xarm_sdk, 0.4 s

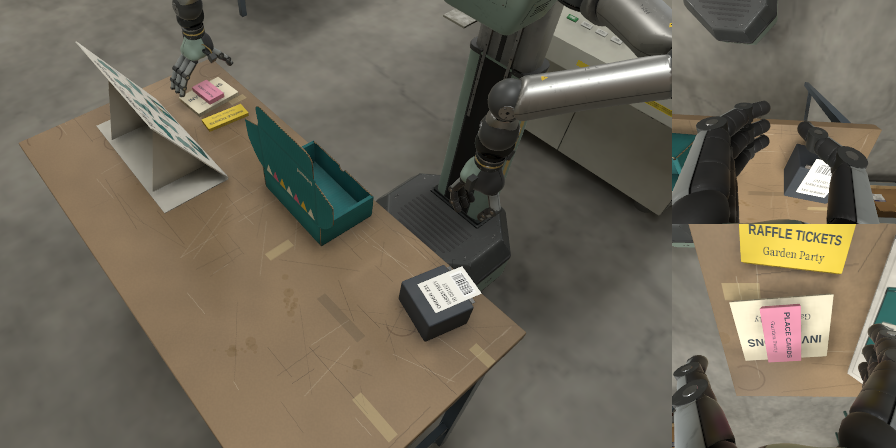R 617 -532 76, -1 -1 -100, 100 9 -1, 126, tips 0 -94 133, 23 92 134, 0 92 134, -23 92 134. L 416 333 132, 0 0 -100, 0 100 0, 31, tips 0 25 145, 23 -24 146, 0 -24 146, -23 -24 146. Base. Camera 1143 722 1053, -39 -47 -79, -78 63 1
right.set_servo_cartesian([617.4, -532.1, 76.0, -179.6, 0.5, 95.3])
right.set_gripper_position(850)
right.move_thumb(0.0, -94.4, 132.5)
right.move_index(23.0, 92.5, 134.3)
right.move_middle(0.0, 92.1, 134.4)
right.move_ring(-23.0, 92.4, 134.3)
left.set_servo_cartesian([415.7, 333.0, 131.9, 179.9, -0.2, 179.8])
left.set_gripper_position(211)
left.move_thumb(0.0, 25.2, 145.1)
left.move_index(23.0, -24.3, 146.4)
left.move_middle(0.0, -23.8, 146.4)
left.move_ring(-23.0, -24.3, 146.4)
base.move(0.0, 0.0, 0.0)

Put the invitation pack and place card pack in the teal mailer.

right.set_servo_cartesian([618.5, -531.4, 59.9, -179.6, 0.5, 95.3])
right.move_thumb(0.0, -94.2, 132.0)
right.move_index(23.0, 93.0, 134.1)
right.move_middle(0.0, 92.3, 134.2)
right.move_ring(-23.0, 92.6, 134.1)
left.set_servo_cartesian([416.6, 333.2, 131.5, 179.9, -0.2, 179.8])
left.set_gripper_position(214)
left.move_thumb(0.0, 25.2, 145.0)
left.move_index(23.0, -24.5, 146.4)
left.move_middle(0.0, -24.7, 147.1)
left.move_ring(-23.0, -23.9, 146.3)
base.move(-0.2, 0.1, 0.0)
